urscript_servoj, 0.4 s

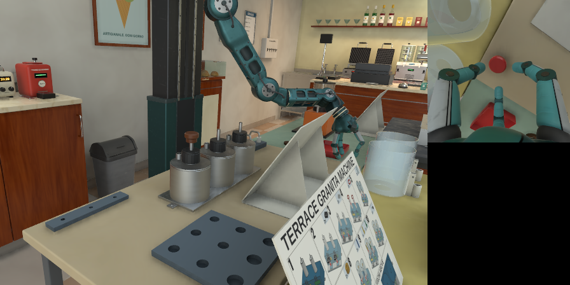R joints -46 28 63 -39 -57 -126, 508 332 865, 18 0 -98, -98 -5 -18, 57, tips 0 -37 152, 32 19 153, -32 18 152. Torso joints 759. Base. Camera 748 -948 1246, -55 78 -29, 81 59 5
servoj([-0.8014, 0.4925, 1.1010, -0.6816, -0.9900, -2.1921])
rq_move(157)
set_thumb([0.000, -0.037, 0.152])
set_index([0.032, 0.019, 0.153])
set_middle([-0.032, 0.018, 0.152])
set_torso([0.759])
set_base([0.000, 0.000, 0.0000])

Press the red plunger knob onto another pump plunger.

servoj([-0.7770, 0.5094, 1.0489, -0.6901, -0.9423, -2.1813])
set_index([0.032, 0.018, 0.153])
set_base([0.000, 0.000, -0.0006])
